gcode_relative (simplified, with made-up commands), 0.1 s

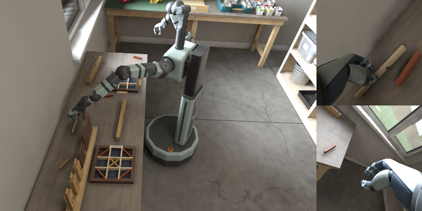R 424 -367 207, 0 0 -100, 100 0 0, 16, tips 13 25 104, 20 53 105, 5 54 105, -8 34 55. L 446 712 39, 1 0 -100, -87 -49 -1, 16, tips 12 -25 105, 20 -53 105, 5 -54 105, -8 -34 56. Base. Camera -519 1458 1277, 31 -65 -69, -87 -49 7

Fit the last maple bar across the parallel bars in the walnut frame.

T1 G91 G1 X0.0 Y0.0 Z0.0 A0.0 B0.0 C0.0 S16.3
T2 G91 G1 X-0.2 Y0.2 Z-4.2 A0.0 B0.0 C0.0 S16.2
